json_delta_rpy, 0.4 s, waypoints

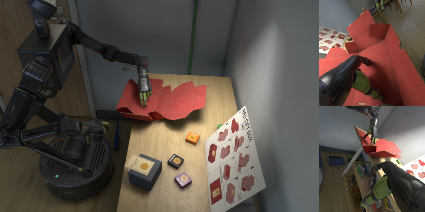R 308 -317 838, 12 14 -98, 69 70 19, 96, tips 15 -13 123, 24 106 124, 6 106 125, -10 40 66, -21 39 60. L 497 22 797, 1 -1 -100, -20 98 -1, 96, tips 15 11 123, 23 -106 124, 5 -106 126, -10 -40 66, -22 -39 60. Base. Camera 641 -1244 1888, -2 74 -67, 100 5 2

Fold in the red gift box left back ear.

{"right": {"position": {"x": 15.7, "y": 58.5, "z": 57.0}, "rotation": {"roll": -4.3, "pitch": 4.3, "yaw": 4.6}, "thumb": {"thumb_x": 0.1, "thumb_y": 0.8, "thumb_z": 0.4}, "index": {"index_x": 0.1, "index_y": -0.6, "index_z": -0.1}, "middle": {"middle_x": 0.0, "middle_y": -0.5, "middle_z": -0.1}, "ring": {"ring_x": -0.1, "ring_y": -0.7, "ring_z": -0.5}, "little": {"little_x": 0.3, "little_y": 0.0, "little_z": 0.0}}, "left": {"position": {"x": 0.8, "y": 5.3, "z": 15.6}, "rotation": {"roll": 3.6, "pitch": 1.7, "yaw": -10.6}, "thumb": {"thumb_x": -0.7, "thumb_y": 1.2, "thumb_z": -0.8}, "middle": {"middle_x": 2.6, "middle_y": 3.8, "middle_z": 0.9}, "ring": {"ring_x": 0.0, "ring_y": 0.0, "ring_z": -0.2}, "little": {"little_x": 0.2, "little_y": -0.1, "little_z": 0.7}}, "base": {"forward": 0.1, "left": -0.1, "turn_left": 0.0}}
